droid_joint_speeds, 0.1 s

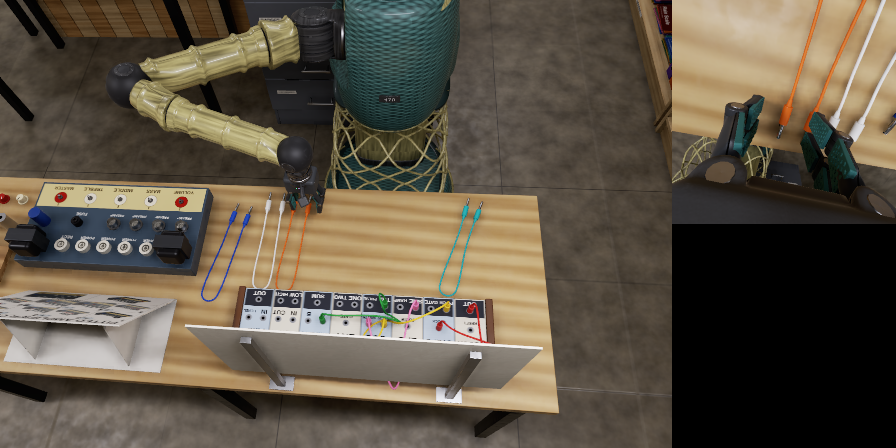R joints 108 61 77 135 99 86 78, 511 -214 892, -2 1 -100, -9 -100 0, 61. Torso joints 527. Base. Camera 1233 19 2160, -46 -10 -88, -8 99 -7

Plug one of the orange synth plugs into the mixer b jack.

[-0.01, 0.00, -0.02, 0.00, -0.02, -0.02, 0.00, 0.45, 0.000, 0.000, 0.000, 0.00]
